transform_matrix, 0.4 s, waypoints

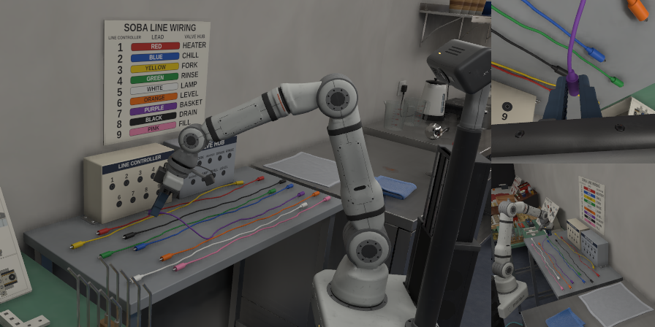R 624 -29 97, 41 4 -91, -9 100 0, 13. Base. Camera 436 1271 681, -3 -95 -32, -100 0 9
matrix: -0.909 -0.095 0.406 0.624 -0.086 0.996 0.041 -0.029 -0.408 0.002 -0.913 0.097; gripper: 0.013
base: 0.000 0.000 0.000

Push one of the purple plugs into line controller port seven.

matrix: -0.856 0.350 0.381 0.637 0.321 0.937 -0.140 -0.115 -0.406 0.003 -0.914 0.074; gripper: 0.000
base: 0.000 0.000 0.001
